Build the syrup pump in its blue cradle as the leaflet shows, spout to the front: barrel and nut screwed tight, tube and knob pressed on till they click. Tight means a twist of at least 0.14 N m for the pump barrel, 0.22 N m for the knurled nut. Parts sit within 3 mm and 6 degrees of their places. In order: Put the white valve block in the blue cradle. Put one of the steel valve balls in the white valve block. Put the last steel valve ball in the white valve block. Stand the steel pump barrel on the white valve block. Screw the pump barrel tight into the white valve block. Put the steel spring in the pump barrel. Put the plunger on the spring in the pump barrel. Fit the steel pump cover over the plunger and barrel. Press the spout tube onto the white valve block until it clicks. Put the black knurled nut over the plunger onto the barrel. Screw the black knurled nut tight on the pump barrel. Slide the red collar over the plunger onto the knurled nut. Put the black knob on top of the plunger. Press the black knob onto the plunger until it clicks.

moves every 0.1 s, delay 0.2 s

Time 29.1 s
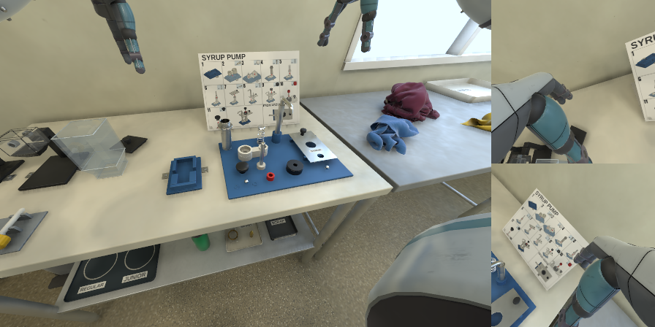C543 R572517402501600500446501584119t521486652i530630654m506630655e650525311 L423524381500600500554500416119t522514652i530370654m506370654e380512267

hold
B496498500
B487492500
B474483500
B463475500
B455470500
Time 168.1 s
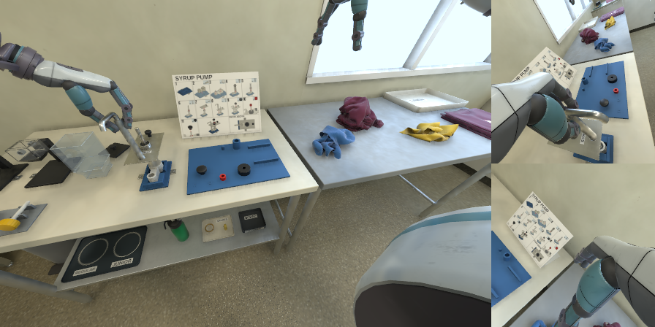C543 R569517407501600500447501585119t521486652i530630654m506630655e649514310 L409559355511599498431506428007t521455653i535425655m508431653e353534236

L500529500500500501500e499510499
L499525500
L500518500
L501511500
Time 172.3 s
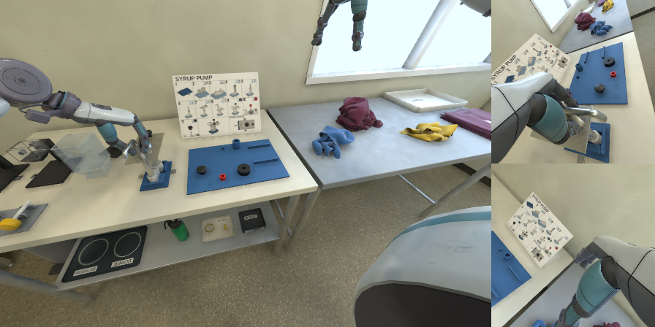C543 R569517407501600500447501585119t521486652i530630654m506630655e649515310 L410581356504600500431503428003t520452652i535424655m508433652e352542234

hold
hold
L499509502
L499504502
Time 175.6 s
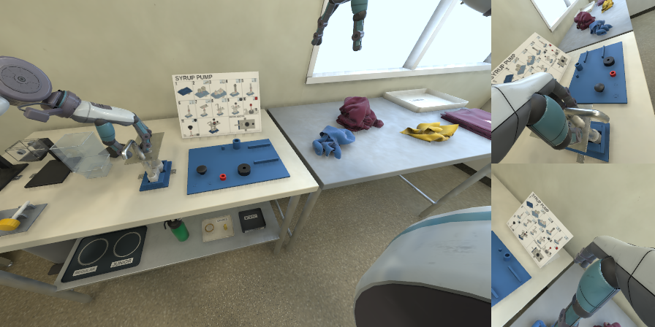C543 R569517407501600499447501585119t521486652i530630654m506630655e649514310 L410579355504600499431502428030t521467653i534417654m509417654e353541234

L510453501500497500500t500509500i500491500m500491500e504477508
L521455503499494501500e506474510
L536467505499491501500e508475513
L549483507500489501500e510478516
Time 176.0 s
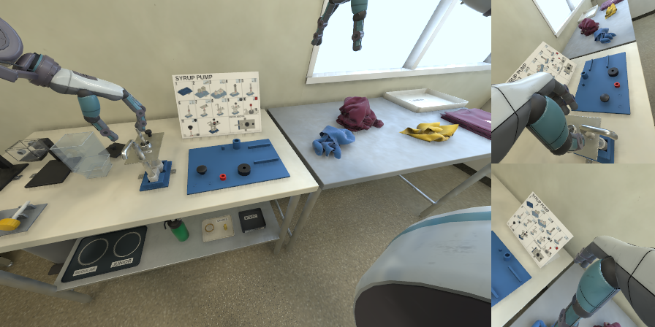C543 R569517407501600500447501585119t521486652i530630654m506630655e649515310 L412560356504600500433502426054t521479653i534405655m509405654e353533236

L555494508500489500500e512480519
L556500508501489500500
L555505508501489501500
L555506508501489501500
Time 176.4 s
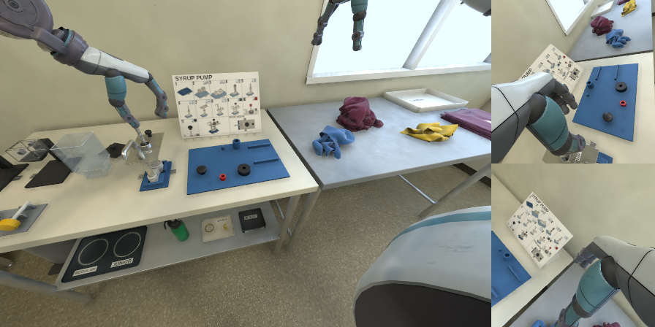C543 R569517407501600500447501585119t521486652i530630654m506630655e649514310 L432553359503600499445501417056t521480653i534403654m509403654e357523242

L556509508500489500500e521484528
L555511508500489500500e524485530
L554514508500489501500e526487531
L553520507500489501500e528491532
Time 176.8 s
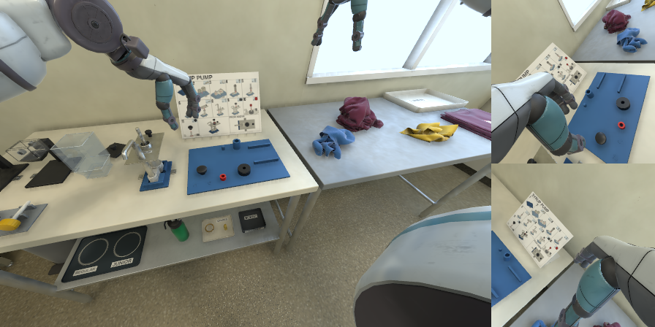C543 R569517407501600499447501585119t521486652i530630654m506630655e649515310 L456557362502600500459500409056t521480653i534403654m509403654e365517253

L550523508501488500500
L547529507501488500500
L543535506501489500500
L538541505500489501500e530509530
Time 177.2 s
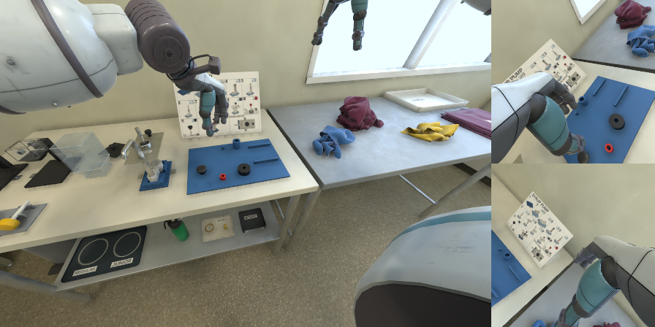C543 R569517407501600499447501585119t521486652i530630654m506630655e649514310 L477564365501600500475500403056t521480653i534403654m509403654e377512267

L531546504500489501500e528512527
L525547504500489501500e524517524
L516547502500490500500e518522518
L510544501500492500500e514522514
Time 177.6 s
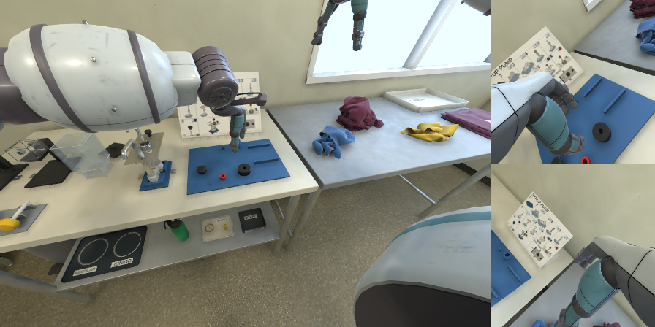C543 R569517407501600500447501585119t521486652i530630654m506630655e649515310 L492582367500600500491500400056t521480653i534403654m509403654e390516279

L505536500501494500500
L502528500501496501500
L501516499500498500500
L500505500500499500500
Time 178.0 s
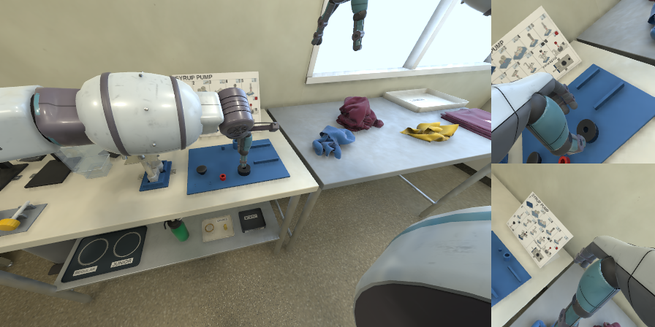C543 R569517407501600500447501585119t521486652i530630654m506630655e649514309 L496599368500600500502500400056t521480653i534403654m509403654e396525286

hold
hold
L501508500
L501517500
L501523500e503511503
